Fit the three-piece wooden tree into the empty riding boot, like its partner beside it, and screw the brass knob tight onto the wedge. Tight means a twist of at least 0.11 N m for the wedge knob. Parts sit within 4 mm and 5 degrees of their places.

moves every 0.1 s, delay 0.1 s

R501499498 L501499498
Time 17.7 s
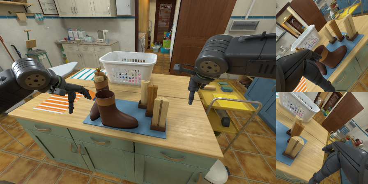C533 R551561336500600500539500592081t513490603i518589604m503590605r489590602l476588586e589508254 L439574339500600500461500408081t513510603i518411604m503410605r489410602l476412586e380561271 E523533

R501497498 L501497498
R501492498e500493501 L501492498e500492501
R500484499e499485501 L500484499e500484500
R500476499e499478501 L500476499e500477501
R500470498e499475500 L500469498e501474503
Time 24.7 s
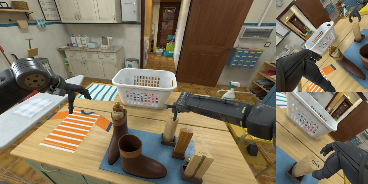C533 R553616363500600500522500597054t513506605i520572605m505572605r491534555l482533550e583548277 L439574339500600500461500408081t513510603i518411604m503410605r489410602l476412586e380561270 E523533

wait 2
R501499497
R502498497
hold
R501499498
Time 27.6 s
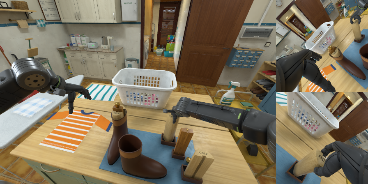C533 R553619363500600500522500598034t513514605i520561605m506561605r492533551l482533546e584548276 L439574339500600500461500408081t513510603i518411604m503410605r489410602l476412586e379561270 E523533

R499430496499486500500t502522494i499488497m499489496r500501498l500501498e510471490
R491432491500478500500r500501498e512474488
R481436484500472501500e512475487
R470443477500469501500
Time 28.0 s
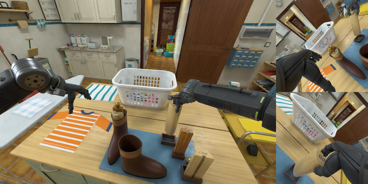C533 R551596362500600500504500600034t513514604i520561605m505560605r492534549l482534544e588538272 L439574339500600500461500408081t513510603i518411604m503410605r489410602l476412586e379561270 E523533

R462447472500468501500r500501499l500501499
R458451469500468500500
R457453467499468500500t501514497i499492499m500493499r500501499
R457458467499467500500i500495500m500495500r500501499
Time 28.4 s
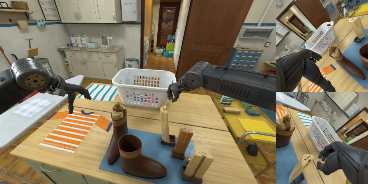C533 R538578353500600501467499594003t515535599i519550603m505551602r492535548l482535543e590532269 L439574339500600500461500408081t513510603i518411604m503410605r489410602l476412586e379561271 E523533

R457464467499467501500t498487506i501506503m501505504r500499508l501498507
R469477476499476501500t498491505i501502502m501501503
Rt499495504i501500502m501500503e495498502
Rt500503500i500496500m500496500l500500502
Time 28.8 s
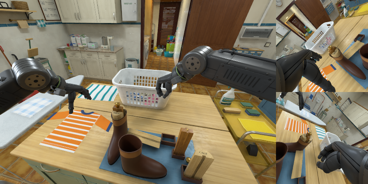C533 R525566343500600500437500578010t513528604i520551605m505551605r492534554l482533549e589531270 L439575339500600500461500408081t513510603i518411604m503410605r489410602l476412586e380561271 E523533

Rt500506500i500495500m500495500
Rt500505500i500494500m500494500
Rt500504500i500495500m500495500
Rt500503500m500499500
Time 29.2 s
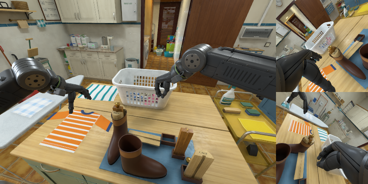C533 R525566343500600500436500577000t513534605i520545606m506545606r492534556l482533550e589530269 L439574339500600500461500408081t513510603i518411604m503410605r489410602l476412586e380561271 E523533

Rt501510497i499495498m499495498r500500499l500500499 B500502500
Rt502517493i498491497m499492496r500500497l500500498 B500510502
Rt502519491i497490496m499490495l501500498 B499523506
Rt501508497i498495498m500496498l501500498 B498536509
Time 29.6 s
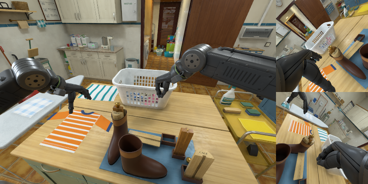C533 R524566343499600500436500577000t513537604i520543605m505542605r492534554l482533549e587530270 L439574339500600500461500408081t513510603i518411604m503410605r489410602l476412586e378561271 E523533

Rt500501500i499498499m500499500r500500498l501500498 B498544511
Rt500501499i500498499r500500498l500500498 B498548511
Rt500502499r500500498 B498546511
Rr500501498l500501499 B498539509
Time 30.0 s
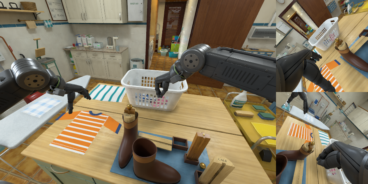C533 R524566343500600499436500577000t513537604i520543605m505542605r492534552l483533547e588530270 L439575339500600500461500408081t513510603i518411604m503410605r489410602l476412586e380561270 E523533

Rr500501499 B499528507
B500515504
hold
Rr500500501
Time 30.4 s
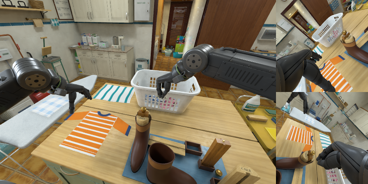C533 R526566343500600499436500577000t513536604i520543605m505542605r492535550l482534546e592531268 L440574339500600500461500408081t513510603i518411604m503410605r489410602l476412586e382561271 E523533

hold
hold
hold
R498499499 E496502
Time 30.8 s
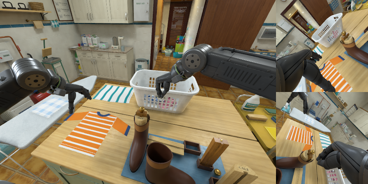C533 R524566343499600499436500577000t513536604i520543605m505542605r492535551l482534546e588530270 L439574339500600500461500408081t513510603i518411604m503410605r489410602l476412586e378561271 E523533

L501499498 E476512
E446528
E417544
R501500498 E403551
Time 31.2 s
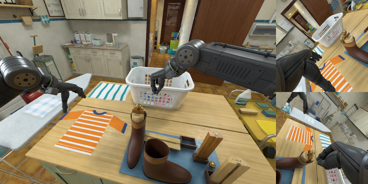C537 R511564346500600499428500569000t513536604i520543605m505542605r492535551l482534546e583529280 L426573331500600500472500404081t513510603i518411604m503410605r489410602l476412586e375559257 E516537

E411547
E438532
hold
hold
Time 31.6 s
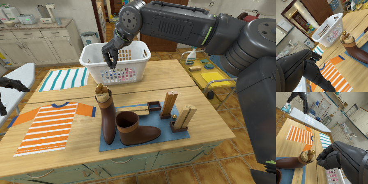C547 R469560345500600499409500540000t513536604i520543605m505542605r492535551l482534546e559525307 L394569303500600500507500400081t513510603i518411604m503410605r489410602l476412586e372555215 E496547

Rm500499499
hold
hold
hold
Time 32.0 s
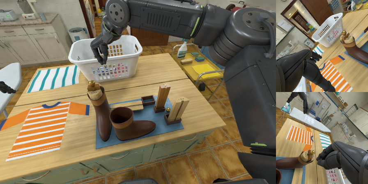C548 R466560344500600499407500538000t513536604i520543605m505542605r492535551l482534546e557524309 L392568300500600500509500400081t513510603i518411604m503410605r489410602l476412586e372555211 E494548

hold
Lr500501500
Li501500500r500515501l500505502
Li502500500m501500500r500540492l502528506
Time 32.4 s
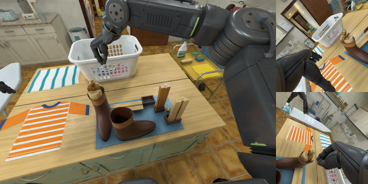C548 R466560344500600499407500538000t513536604i520543605m505542605r492535551l482534546e557524309 L392568300500600500509500400081t513510603i518411604m503410605r489414603l476413586e372555211 E494548

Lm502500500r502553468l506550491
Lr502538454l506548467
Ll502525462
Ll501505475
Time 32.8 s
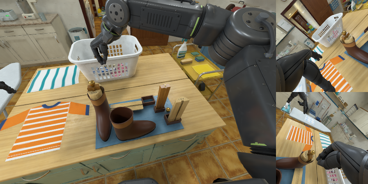C548 R466560344500600499407500538000t513536604i520543605m505542605r492535551l482534546e557524309 L392568300500600500509500400081t513510603i520411604m505410605r491467560l482469561e372555211 E494548

Ll501499490
R502500499t500502499m499499500 Lr500500498
R504505501499502501500t500492502i501507502m500509503r500500501l500500501
R506512503499505501500t499471503i502527503m501525504r500499502l500499503
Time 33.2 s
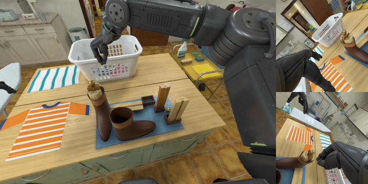C548 R466560344500600499408500538000t513535604i520544606m505544606r492535551l482534546e557525309 L392568300500600500509500400081t513511603i520411604m505410605r491467556l482468551e372555211 E494548

R510524507498510502500t500457500i501541500m500540501r500498503l500499503
R514535511497514502500t500461497i501536497m500537498r500499503l500499503
R517545515495517503500i498522496m500524496
R519551517495519503500t500491497e511518504
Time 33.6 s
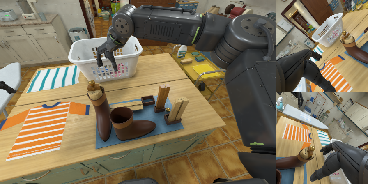C548 R469569347498600497413500549077t512494605i522584606m505584607r492533554l482533549e560527310 L392568300500600500509500400081t513511603i520411604m505410605r491467555l482468551e372555212 E494548

R519553518495520504500t500498499r500501501e510517503
R519554517495521504500
R520554517495521504500
R520554517495520504500
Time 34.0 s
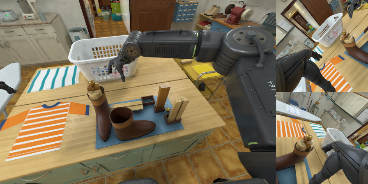C548 R475588353492599491427500569081t512490603i520589604m505590605r492534555l482533550e564534311 L392568300500600500509500400081t513511603i520411604m505410605r491467555l482468551e372555211 E494548

R520554517495520504500
R520554517495520503500e500525503
R518555516495521503500e496526503
R516557514495521503500e494529503
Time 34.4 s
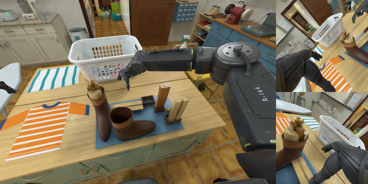C548 R481607360484598487446503584081t512490603i520589604m505590605r492534556l482533550e566543312 L392568300500600500509500400081t513511603i520411604m505410605r491467555l482468551e372555211 E494548

R512560510495520504500e491533502
R510562507496519503500
R506562503496518503500
R504563500496517503500
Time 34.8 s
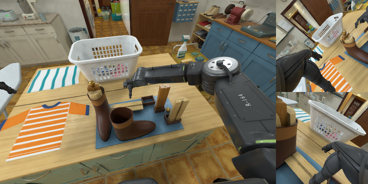C548 R485632364477596485470508595081t512490603i520589604m505590605r492534556l482533550e562557313 L392569300500600500509500400081t513511603i520411604m505410605r491467555l482468551e372555211 E494548

R500560498497514503500
R497555497498511502500e479539494
R495543496499507501500e480530494
R495531496e483521495
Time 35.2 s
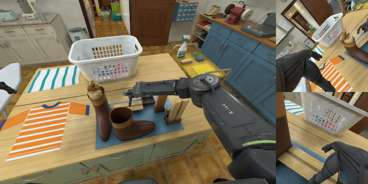C548 R484650363472595485483511598081t512490603i520589604m505590605r492534556l482533550e558568311 L392568300500600500509500400081t513511603i520411604m505410605r491467555l482468551e372555211 E494548

R497517497
hold
hold
R501499499
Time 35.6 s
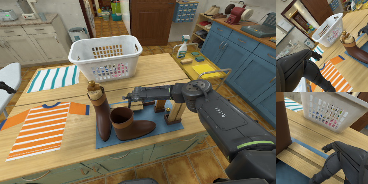C548 R483656363472595485485511598081t512490603i520589604m505590605r492534556l482533550e554574310 L392568300500600500509500400081t513511603i520411604m505410605r491467555l482468551e372555211 E494548

hold
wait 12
R500505498
R498510498
R497515497
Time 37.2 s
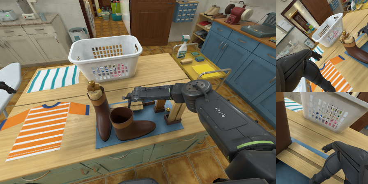C548 R483656363472595485485511598081t512490603i520589604m505590605r492534556l482533550e554574310 L392568300500600500509500400081t513511603i520411604m505410605r491467555l482468551e372555211 E494548

R496515497500500501500
R496515497
R497514497
R496513497
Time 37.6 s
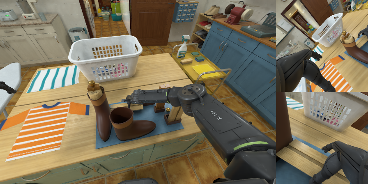C548 R481662362471595485485511598081t512490603i520589604m505590605r492534556l482533550e550579308 L392568300500600500509500400081t513511603i520411604m505410605r491467555l482468551e372555211 E494548

R497513497
R498508497
hold
hold
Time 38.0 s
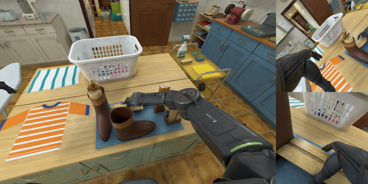C548 R480666361471595485485511598081t512490603i520589604m505590605r492534556l482533550e547582307 L392568300500600500509500400081t513511603i520411604m505410605r491467555l482468551e372555211 E494548

Rt500508502i500497501m500497500
Rt500510501i500495501m500495500
Rt500509501m500495500
Rt500506500i500501500m500495500
